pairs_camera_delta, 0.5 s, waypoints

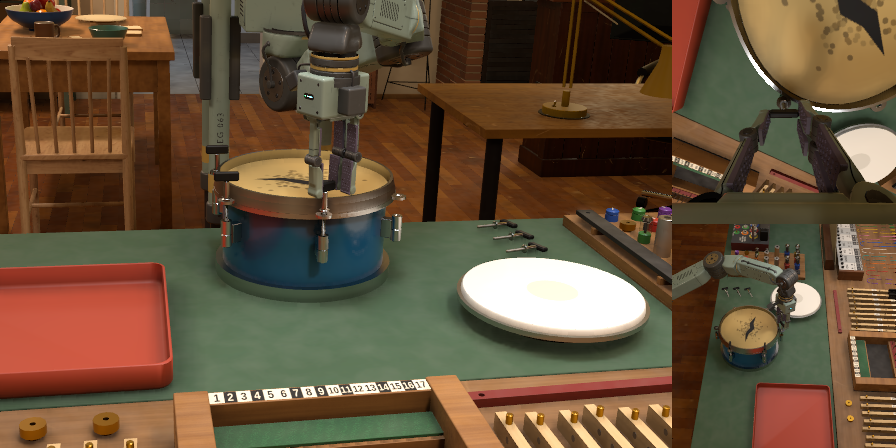R -9 -59 1268, -5 94 33, 73 -19 65, 35. Base. Camera 554, 4 -94 -33

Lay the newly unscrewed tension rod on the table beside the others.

position x=+3 y=-7 z=+5 rotation rx=+2.8 ry=-56.0 rz=-19.6 grip=-4 | base forward=+0 left=+0 turn_left=+0.0
